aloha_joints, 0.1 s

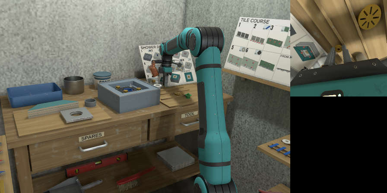R joints 21 18 89 0 73 -91, 781 -273 45, 0 0 -100, -94 34 0, 22. Camera -466 682 517, 79 -51 -34, -53 -85 3
[0.363, 0.319, 1.549, 0.002, 1.268, -1.583, 0.20]

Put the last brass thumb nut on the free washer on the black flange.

[0.363, 0.317, 1.543, 0.002, 1.277, -1.583, 0.12]
